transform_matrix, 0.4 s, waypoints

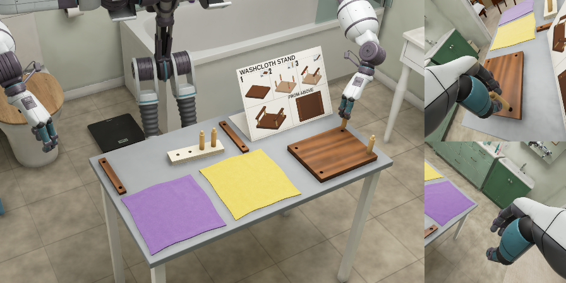R 578 -554 1119, 0 1 -100, 92 39 0, 40, tips 21 28 153, 34 88 155, 9 89 154. L 500 609 922, 0 -1 -100, -67 74 -1, 10, tips 22 -42 153, 34 -73 155, 9 -72 154. Base. Camera 1981 -495 2221, -72 26 -64, 32 95 2
right matrix: -0.391 0.920 -0.004 0.578 0.920 0.391 0.006 -0.554 0.007 -0.001 -1.000 1.119; gripper: 0.040; thumb: 0.021 0.028 0.153; index: 0.034 0.088 0.155; middle: 0.009 0.089 0.154
left matrix: -0.745 -0.667 0.001 0.500 -0.667 0.745 -0.011 0.609 0.007 -0.009 -1.000 0.922; gripper: 0.010; thumb: 0.022 -0.042 0.153; index: 0.034 -0.073 0.155; middle: 0.009 -0.072 0.154
base: 0.000 0.000 0.000

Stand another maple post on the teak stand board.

right matrix: -0.389 0.921 -0.003 0.578 0.921 0.389 0.003 -0.554 0.004 -0.002 -1.000 1.119; thumb: 0.022 0.028 0.153; index: 0.034 0.088 0.154; middle: 0.009 0.088 0.155
left matrix: -0.746 -0.666 0.000 0.500 -0.666 0.746 -0.005 0.613 0.003 -0.003 -1.000 0.920; gripper: 0.000; thumb: 0.024 -0.055 0.149; index: 0.032 -0.065 0.152; middle: 0.008 -0.067 0.152
